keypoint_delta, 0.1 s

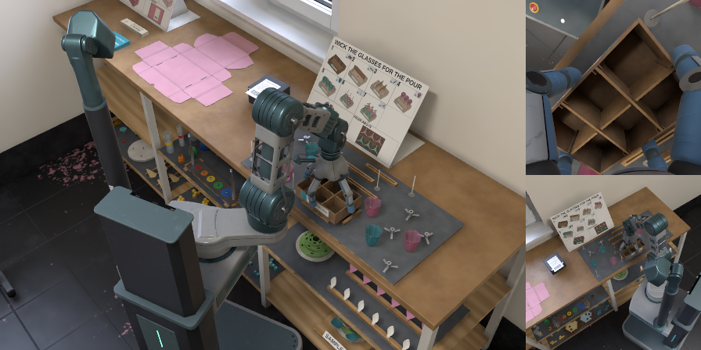R 152 1323 1258, 0 100 -1, 76 0 65, 111, tips 0 -64 157, 98 0 154, 0 65 158, -96 0 156. Base. Camera 1385, -3 70 71, 100 4 0

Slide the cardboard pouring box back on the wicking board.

R507500505511501510489500490t500512499i483502506m500481499r518502506 B500500500
